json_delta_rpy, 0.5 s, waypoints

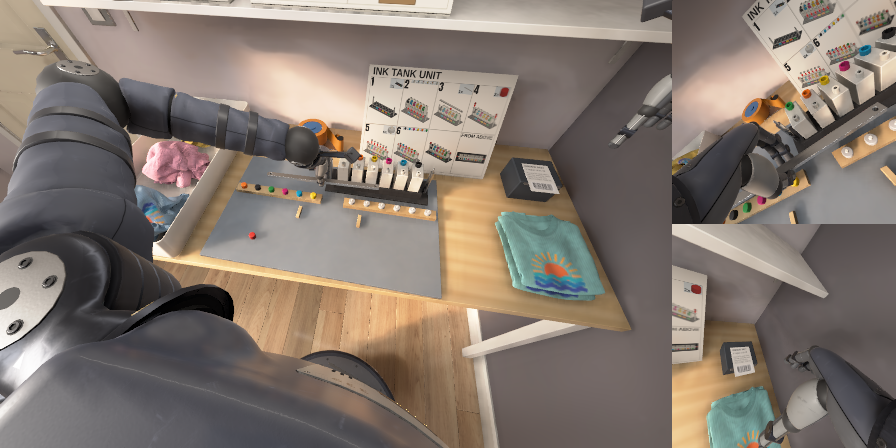R 701 -260 342, 0 0 -100, 89 -46 0, 96, tips 15 -12 123, 21 106 124, 4 106 125, -13 107 122, -28 104 102. L 540 294 104, 0 0 -100, -95 -32 0, 9, tips 15 -34 124, 24 -58 125, 6 -59 125, -10 -43 56, -22 -42 51. Base. Head 27 56. Camera 114 32 619, 50 25 -83, 46 -89 0

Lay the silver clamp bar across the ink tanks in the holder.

{"right": {"position": {"x": -0.3, "y": 0.0, "z": 0.2}}, "left": {"position": {"x": 69.9, "y": -68.1, "z": 41.8}, "rotation": {"roll": 0.1, "pitch": -0.2, "yaw": -1.7}, "grip": 0.00, "thumb": {"thumb_x": 1.9, "thumb_y": -16.4, "thumb_z": -5.5}, "index": {"index_x": -1.7, "index_y": 8.9, "index_z": -3.1}, "middle": {"middle_x": -0.4, "middle_y": 7.3, "middle_z": -3.5}, "ring": {"ring_x": -0.1, "ring_y": -0.6, "ring_z": -0.3}, "little": {"little_x": 0.7, "little_y": 0.8, "little_z": 0.9}}}
